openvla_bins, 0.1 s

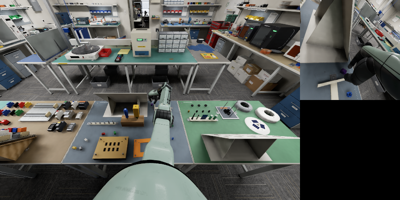R 28 17 1023, 0 71 71, -79 -43 43, 10, tips 20 35 149, 21 77 150, 8 52 89, -13 49 80. Base. Head 0 45. Camera 783, 0 -71 -71

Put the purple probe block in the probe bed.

126 131 129 128 128 128 23 128 128 128 128 128 128 128 128 128 128 128 128 128 128 128 128 128
